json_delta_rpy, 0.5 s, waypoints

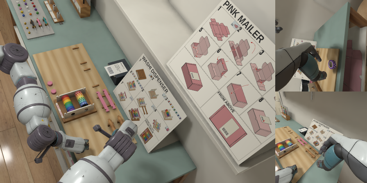R 755 -346 295, -12 29 -95, 92 40 0, 26, tips 21 35 153, 30 81 155, 6 81 155. L 645 -202 76, 36 46 -81, -80 60 -2, 29, tips 22 -24 153, 22 -92 155, 9 -54 92. Base. Camera 403 -839 1388, 39 48 -79, 88 -45 16

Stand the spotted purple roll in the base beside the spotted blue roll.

{"right": {"position": {"x": 0.1, "y": 0.1, "z": -0.2}, "rotation": {"roll": -0.1, "pitch": 0.0, "yaw": 0.1}, "thumb": {"thumb_x": -0.1, "thumb_y": 0.2, "thumb_z": 0.0}, "index": {"index_x": 0.0, "index_y": 0.5, "index_z": -0.2}, "middle": {"middle_x": 0.0, "middle_y": 0.1, "middle_z": 0.0}}, "left": {"position": {"x": -7.6, "y": -12.7, "z": -18.0}, "rotation": {"roll": 11.5, "pitch": -7.9, "yaw": -8.1}, "thumb": {"thumb_x": 0.2, "thumb_y": 0.7, "thumb_z": 0.0}, "index": {"index_x": -0.4, "index_y": 0.4, "index_z": 0.0}, "middle": {"middle_x": 0.0, "middle_y": -0.1, "middle_z": 0.2}}, "base": {"forward": 0.1, "left": 0.1, "turn_left": 0.0}}
